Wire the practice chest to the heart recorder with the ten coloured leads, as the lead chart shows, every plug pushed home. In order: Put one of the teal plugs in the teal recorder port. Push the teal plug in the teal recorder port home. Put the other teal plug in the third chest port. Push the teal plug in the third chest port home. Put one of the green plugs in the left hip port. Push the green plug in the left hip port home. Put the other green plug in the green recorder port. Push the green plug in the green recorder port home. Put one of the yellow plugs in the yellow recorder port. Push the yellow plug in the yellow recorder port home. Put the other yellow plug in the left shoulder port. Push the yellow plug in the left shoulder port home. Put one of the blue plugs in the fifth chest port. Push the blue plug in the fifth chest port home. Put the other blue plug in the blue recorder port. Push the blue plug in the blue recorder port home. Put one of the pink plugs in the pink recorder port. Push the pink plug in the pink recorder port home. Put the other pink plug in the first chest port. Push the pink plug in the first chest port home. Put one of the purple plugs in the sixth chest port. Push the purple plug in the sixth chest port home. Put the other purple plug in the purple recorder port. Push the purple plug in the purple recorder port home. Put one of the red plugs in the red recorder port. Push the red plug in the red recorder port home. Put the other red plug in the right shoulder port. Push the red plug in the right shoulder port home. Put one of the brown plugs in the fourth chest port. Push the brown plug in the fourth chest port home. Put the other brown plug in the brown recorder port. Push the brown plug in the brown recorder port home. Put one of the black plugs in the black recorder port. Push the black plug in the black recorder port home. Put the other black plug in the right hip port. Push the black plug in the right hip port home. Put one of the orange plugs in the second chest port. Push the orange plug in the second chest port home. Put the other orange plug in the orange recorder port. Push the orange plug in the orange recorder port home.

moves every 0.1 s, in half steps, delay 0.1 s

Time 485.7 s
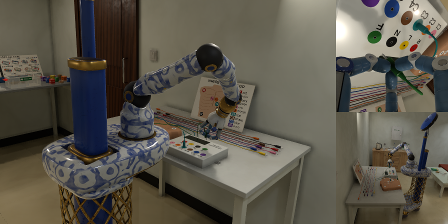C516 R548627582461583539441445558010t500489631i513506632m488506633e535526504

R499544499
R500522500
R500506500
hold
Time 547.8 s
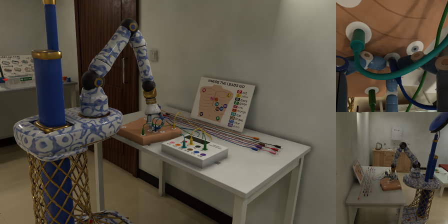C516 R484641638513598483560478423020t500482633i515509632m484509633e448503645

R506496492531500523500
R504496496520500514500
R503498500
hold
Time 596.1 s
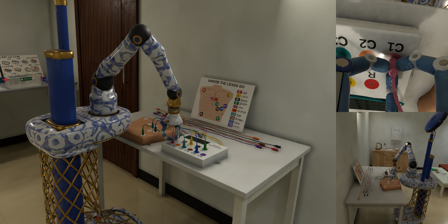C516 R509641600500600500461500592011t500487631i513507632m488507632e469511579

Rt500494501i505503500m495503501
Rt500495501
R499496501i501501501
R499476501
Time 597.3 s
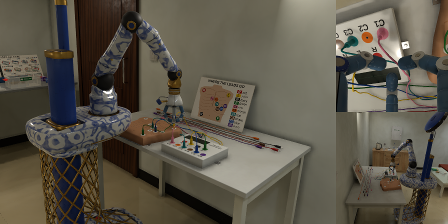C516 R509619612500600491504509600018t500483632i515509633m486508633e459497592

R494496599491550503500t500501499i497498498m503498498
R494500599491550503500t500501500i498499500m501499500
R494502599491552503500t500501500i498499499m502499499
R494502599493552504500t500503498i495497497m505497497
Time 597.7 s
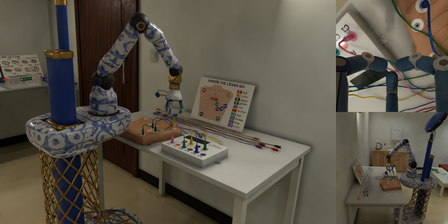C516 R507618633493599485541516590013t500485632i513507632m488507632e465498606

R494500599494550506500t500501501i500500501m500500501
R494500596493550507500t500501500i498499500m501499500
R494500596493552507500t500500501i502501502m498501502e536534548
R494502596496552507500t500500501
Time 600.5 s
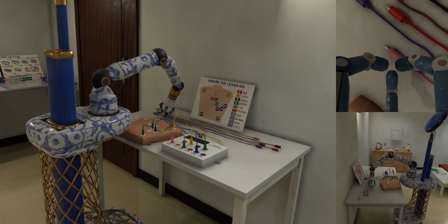C516 R494647735464587534564550441011t500486633i512507632m489506632e487541657

R490522510
R499518501
R500516500
R499510499
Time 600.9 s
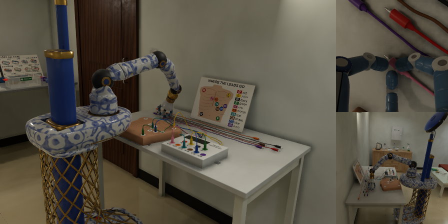C516 R492652738464587534564550441011t500486633i512507632m489506632e487545660

R496504496
R489504489m500502501
R482504481t500497500i502504501m497504501
R487504484503500503500t500494500i505506501m493506501
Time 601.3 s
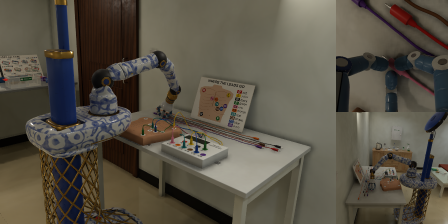C516 R491653736464587535564550441012t500486633i513505632m488506633e487545660

R497502494504500504500i505506501m494504500
R501502499504500507500i503502500m497501500
R501502499504500507500
R501502496506500506500i500499500
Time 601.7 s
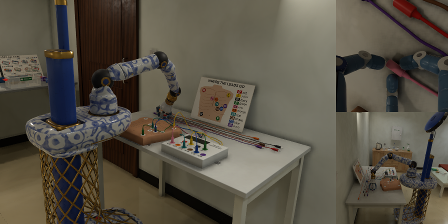C516 R490653735461584537562554442024t500480633i517511633m482510633e489545657

R500502497506500506500
R501502499
hold
hold
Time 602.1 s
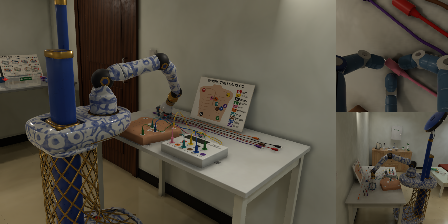C516 R490653734459582539560557444023t500480633i517509632m483509632e491547655

R500504500500486500500t500503499i498499500m503500500
R500504500500474500500t500505499i496498500m505499500
R500506500500480500500t500505500i496498500
R500506500t500504500i496498500m504499500
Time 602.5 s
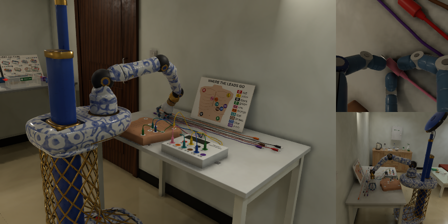C516 R490653734455582535566557451017t500483632i515508632m485507632e490549656

Rt500504500i496499500m504499500
Rt500504500i496499500m504499500
R499498501t500500499i498500499m502501499
R497488500t500502498i496499497m504499497
R497472497m505499496
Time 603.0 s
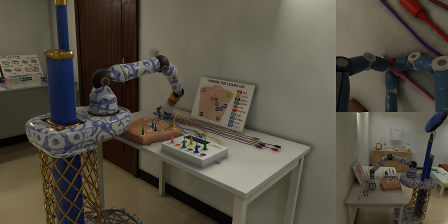C516 R490653734454582534567557452011t500487633i512506633m488506633e490550657

R499458493t500502498i495498496m505498496
R499456490i495498497
R497460491t500501500
R499476496m505499497
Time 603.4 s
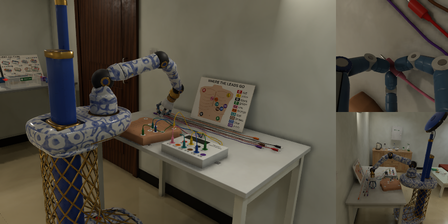C516 R490646733455582534567557452010t500488630i512506632m488505632e490544655

hold
hold
hold
R496482482494500491500e490466493
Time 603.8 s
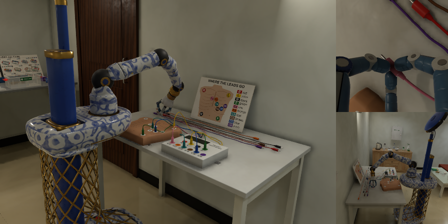C516 R490643732454582534567557452010t500488630i512506632m488505632e489541654

R490466462486500483500e473428490
R486454446480500474500e451404495
R485448442476500470500i494499497m506499497e434396501
R483446438475500469500e421398502
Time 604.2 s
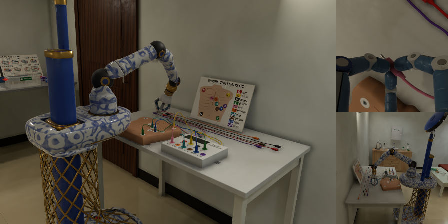C516 R488639727462588529571548448010t500488631i512506632m488505632e484528653

R482450436475500469500
R482458433475500469500
R482464431473500467500
R481472429473500467500
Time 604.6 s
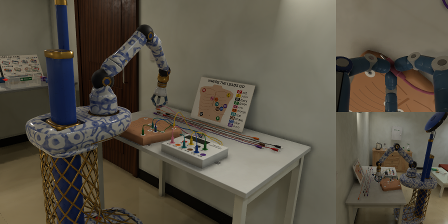C516 R485627711487599511579517442010t500488630i512506632m488506632e466508653

R479480425473502467500
R481488424473502467500i494499496
R479494422473500467500
R479498422473500467500
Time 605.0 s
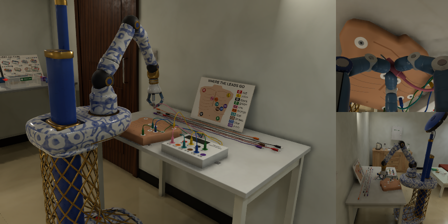C516 R482623694510599493579487440010t500488630i512506632m488506632e448498654

R479500419473502467500
R479502422473502467500
R481508429473500467500e449510534
R488532453478500472500m506500496
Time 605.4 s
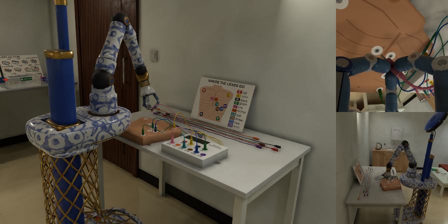C516 R478623678530593478574463444010t500488630i512506632m488506632e434496657

R494556480483500477500
R497558494490500487500t500499501
R499544499496500496500
R500524497
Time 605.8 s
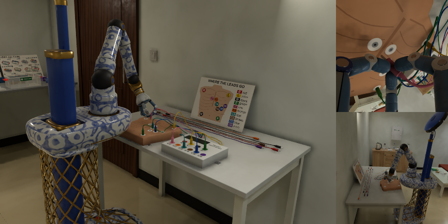C516 R476631669546582465565442451010t500488630i512506632m488506632e428505671

hold
R500500500
Ri494500496
R500500500
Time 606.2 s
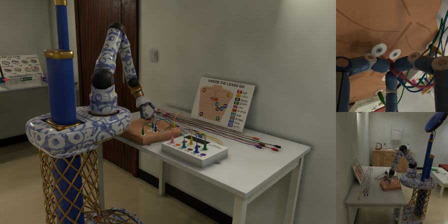C516 R476635669546581464565441451010t500488631i512506632m488506632e427508674

R501506501
R504510504m506499497
R503512503i494499497
R501510499
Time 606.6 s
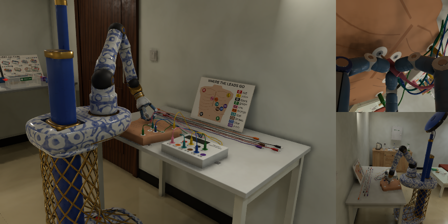C516 R477637670546581464565441451011t500488631i512506632m488506632e428509675

R501508493
R501506490
R500504494
hold
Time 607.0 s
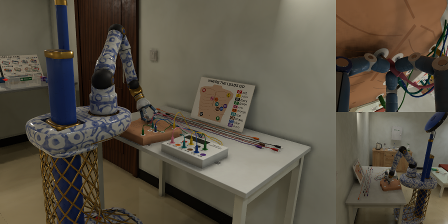C516 R477639668546581464565441451011t500488631i512507632m488506632e427510677

R500502500
hold
hold
hold
hold
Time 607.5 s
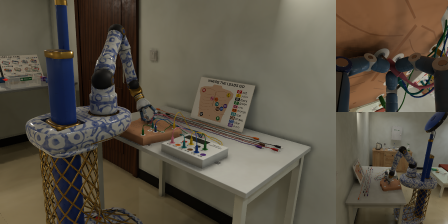C516 R477639668546581464565442451011t500487631i512507632m488507632e427510677

R497500503507500507500
R494500506513500516500t500503499i491496494m509496494
R493500504515500518500t500506496i489493492m512494492
R493502504515500518500t500506496
